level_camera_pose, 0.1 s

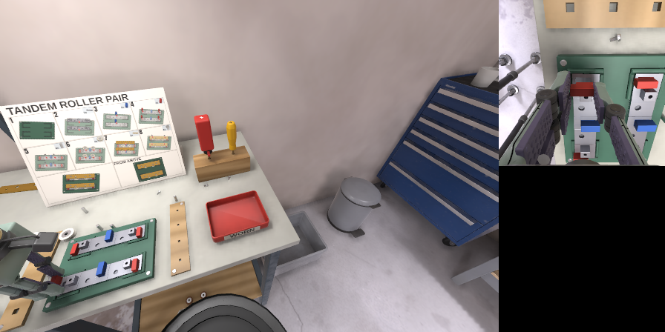R -401 423 120, 0 100 0, -30 0 95, 25. Base. Head -18 43. Camera 487, 0 68 74, 100 0 0
R400606280500600500470500595025 B500500500 E500500

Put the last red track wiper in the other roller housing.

R400608280500600500470500595016
